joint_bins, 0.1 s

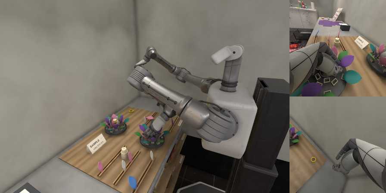R joints 69 59 -27 93 71 -94 23, 724 -340 330, -1 -1 -100, 96 27 -1, 10, tips 16 32 134, 17 68 135, 7 48 80, -11 44 71. L joints 112 12 -111 110 -95 97 44, 473 41 67, 65 3 -76, 7 -100 1, 1, tips 16 -37 135, 18 -61 136, 7 -48 73, -11 -45 64. Torso joints 628. Base. Camera 101 726 641, 44 -81 -38, -88 -47 -3

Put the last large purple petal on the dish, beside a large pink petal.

128 128 128 128 128 128 128 24 128 128 128 128 128 128 128 128 128 128 128 128 127 127 127 127 127 128 129 0 128 128 128 128 128 128 128 128 128 128 128 128 128 128 128 128
